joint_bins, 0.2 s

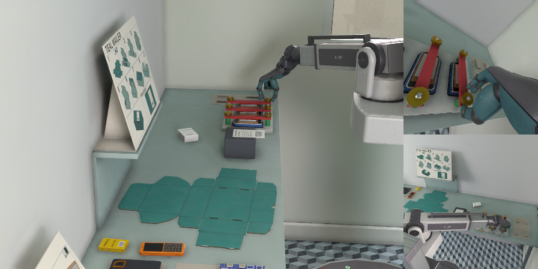R joints 56 77 103 25 -47 -44, 473 -506 68, 0 0 -100, 91 -41 0, 38, tips 14 22 122, 23 74 123, 6 74 123, -9 31 79, -18 32 70. Torso joints 697. Base. Camera 249 2149 941, 17 -91 -37, -98 -19 0

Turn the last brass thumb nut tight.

128 128 126 128 128 128 101 128 125 128 128 128 128 128 126 128 128 128 128 128 128 128 128 128 128 128
